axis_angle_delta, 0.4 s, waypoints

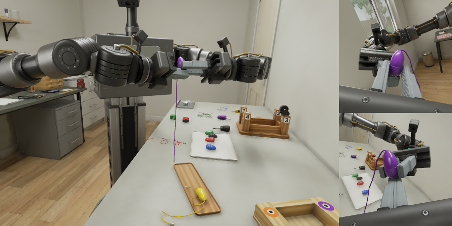R 540 2 350, -20 97 -12, 82 23 52, 0. L 529 10 368, -18 -98 1, -83 15 -53, 23. Base. Camera 1057 -294 406, -86 43 -28, 44 90 3

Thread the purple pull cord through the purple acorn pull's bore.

right position: 0.7 0.0 -1.0
left position: 0.0 0.0 0.0; gripper: 0.0
base: 0.0 0.0 0.0
